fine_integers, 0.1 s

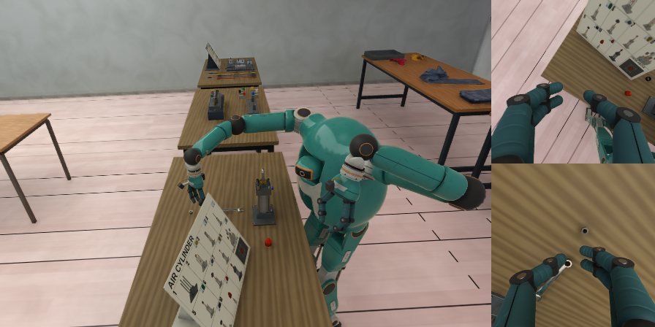R 592 -183 72, 1 0 -100, 32 -95 1, 20, tips 0 -19 145, 12 18 147, -12 18 146. L 332 422 336, 42 8 -91, 16 -99 -2, 30, tips 0 24 146, 12 -23 147, -12 -23 147. Base. Camera 778 973 940, -30 -81 -51, -93 36 -3
59205,-18281,7187,30958,5055,84,1951,0,-1860,14497,1151,1765,14670,-1152,1837,14610,33190,42168,33609,-30073,-2419,-6678,3019,0,2418,14556,1152,-2321,14663,-1152,-2301,14665,0,0,0

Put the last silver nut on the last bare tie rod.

60904,-19422,6197,30980,4410,0,1961,0,-1870,14495,1152,1753,14675,-1151,1912,14609,33197,42166,33599,-30066,-2418,-6702,3002,0,2485,14582,1152,-2329,14653,-1152,-2266,14670,0,2,0
